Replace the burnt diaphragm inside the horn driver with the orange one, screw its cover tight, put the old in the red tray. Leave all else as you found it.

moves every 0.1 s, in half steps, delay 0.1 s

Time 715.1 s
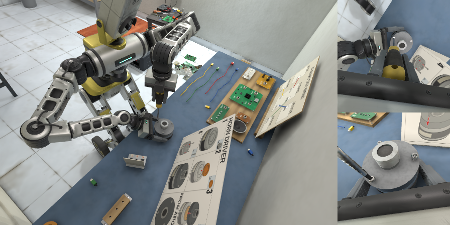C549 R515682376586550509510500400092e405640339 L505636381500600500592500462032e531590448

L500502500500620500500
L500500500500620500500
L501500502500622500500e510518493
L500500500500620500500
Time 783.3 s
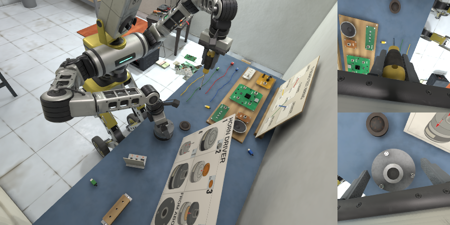C549 R515674376543590503524492403110e427611343 L551612412500600500419500558032e536576480

R504516500512512455500 L461510474500494500500
R504518500512510455500 L449514467500492500500
R503520501512508455500 L437518457500490500500
R503520501514508454500 L429520454500488500500
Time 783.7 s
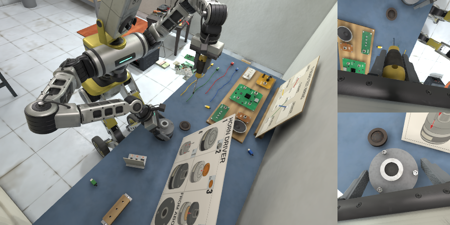C549 R515678376570571506515494401110e415622339 L541615405500600500415501553032e532574476

R503518501514508454500 L427520453500488500500
R500514500512506464500 L423522450500488500500
R499510498507504481500e477538502 L414524445501488502500
R501506497e494512501 L410526441498486501500
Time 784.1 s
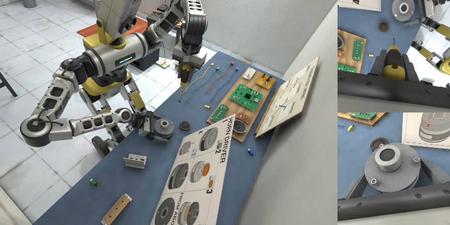C549 R515681376586550508509500400110e406638339 L524620394500600500411500545032e525573466

R502506499499500498500e498512501 L407528438498484501500
Re496516502 L420530447500488500500
R499502498 L443532463500492500500
R500502500 L469536481
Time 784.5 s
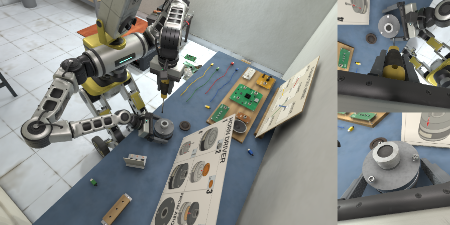C549 R515682376586550508509500400110e406640339 L507627383501600500407501537032e516575455

L488540493
R500500500500500500470 L499532498
R500500500 L502514499500498500500
hold
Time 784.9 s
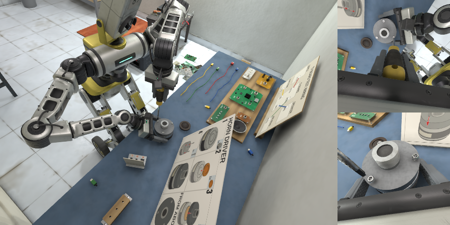C549 R516682376586550508509500400092e406640339 L506633382500600500407500536032e516576453

hold
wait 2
R500500500500500500506 L501506502
L502514504500502500500
L501512502
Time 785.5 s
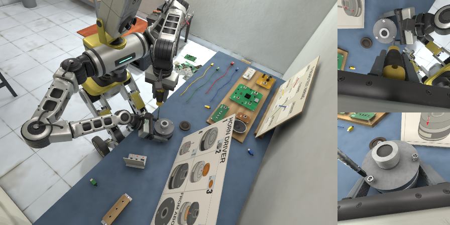C549 R516682376586550508509500400092e406640339 L506634382500600500407501536032e516576454

L500508500
L500508500
L500510500501508502500
L502506499501548502500
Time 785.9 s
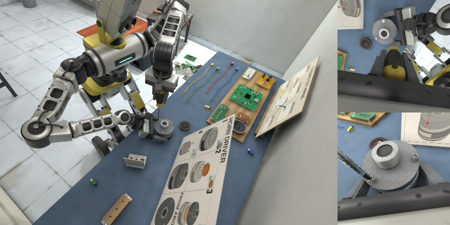C549 R516682376586550508509500400092e406640339 L506636382500600499408500538032e517576453

L503504501502590499500
L503502501502612499500e526520494
L502502499500616500500
L502502499502616499500
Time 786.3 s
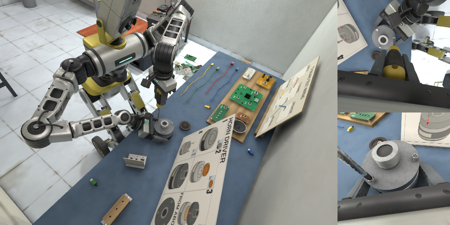C549 R516682376586550508509500400092e406640339 L506636382500600499450500586032e521579453

L500502500501616497500
L500502500499616498500
L502502499500616500500
L502502499500616500500
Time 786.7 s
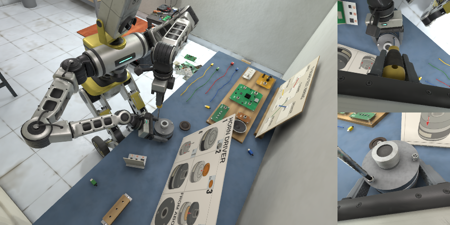C549 R516682376586550508509500400092e406640339 L506636381500600500543500590032e528586450

L500502500500616500500
L499502498499616498500e512520492
L499502498499616498500
L498502501500616500500
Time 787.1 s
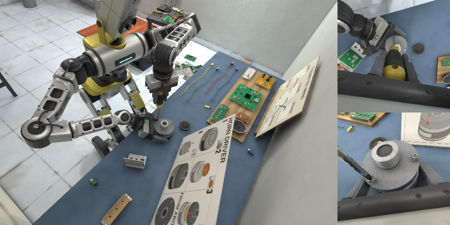C549 R516682376586550508509500400092e406640339 L506636381500600500593500536032e531590449

L500502500500616500500
L498502501500616500500
L498502501500616500500
L498502501500616500500e508518494
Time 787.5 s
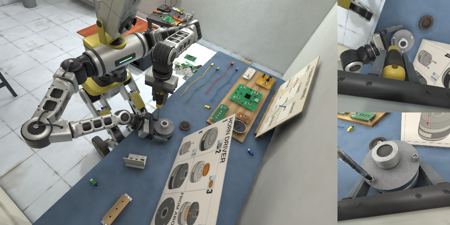C549 R516682376586550508509500400092e406640339 L505636381500600500582500443032e534596446

L499502503500616500500
L499502503500616500500
L501502502501616502500
L501502502501616502500e504510498
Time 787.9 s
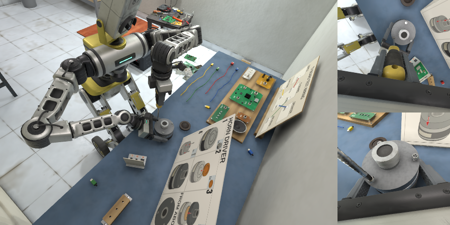C549 R516682376586550508509500400092e406640339 L505636382500600500510500401032e536600445

L499502503500616500500e501498502
L499502503500616500500e500500500
L501502502502616499500e498496501
L501502502502616499500
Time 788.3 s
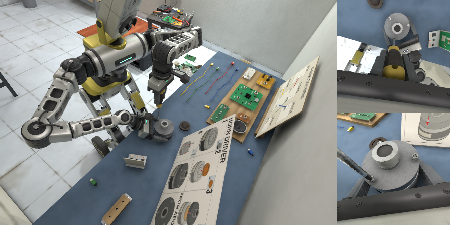C549 R516682376586550508509500400092e406640339 L505636382500600499431499427032e536600445

L501502502502608499500
L501502502502568499500
L501502502502526499500
hold
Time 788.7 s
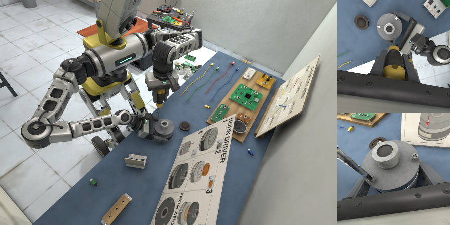C549 R516682376586550508509500400092e406640339 L505636382500600499404500471032e537602444

hold
L501498502503514501500e495488504
L501494502502518499500e490476507
L498492501502470499500
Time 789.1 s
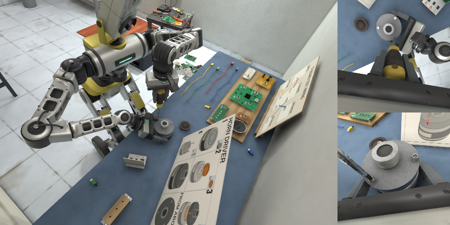C549 R516682376586550508509500400092e406640339 L506636382500600499402499479032e536600445

L498494501502414499500
L497498499501386502500e488474508
L497500499500380500500
L499498498500380500500
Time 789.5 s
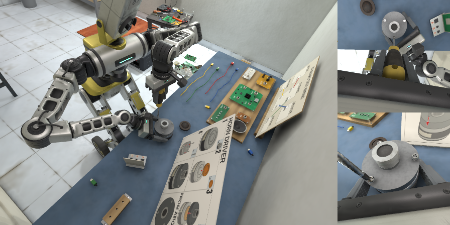C549 R516682376586550508509500400092e406640339 L505636382500600500443500418032e534595447

L499500498500380500500
L501500497500380500500
L499500498500380500500e485474509
L499498498500380500500
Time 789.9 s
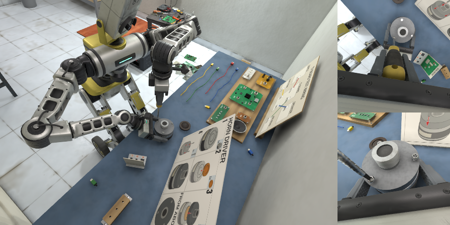C549 R516682376586550508509500400092e406640339 L505636382500600500528500404032e531590448

L500498500500380500500
L502500499500380500500
L502500499500380500500
L501498497500380500500
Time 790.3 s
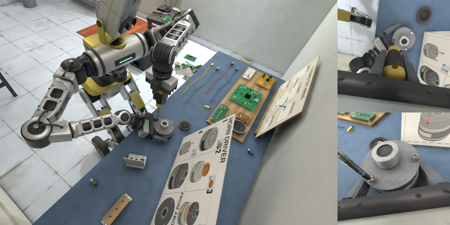C549 R516682376586550508509500400092e406640339 L505636381500600500587500452032e529587450

L502498499500380500500
L502500499500380500500
L503500501500380500500e471474509
L503500501500380500500
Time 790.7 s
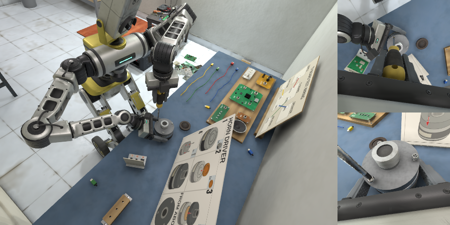C549 R516682376586550508509500400092e406640339 L506636381500600500588500548032e523581452

L501498502500380500500
L501498502500380500500
L501500502502380499500e461478505
L501500502502380499500
